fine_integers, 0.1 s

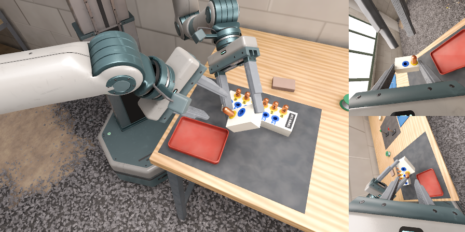R 570 49 1045, 4 66 -75, 2 -75 -66, 54. L 600 125 993, 80 -31 -51, -59 -31 -74, 80. Camera 826 -166 1451, -54 25 -80, 51 86 -7
56996,4937,104547,-24185,-79,-575,5450,60001,12481,99279,-18841,16056,-13321,7970

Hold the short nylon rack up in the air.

57030,5293,104002,-24188,-79,-560,5150,59760,12365,99514,-18493,16175,-13289,6970
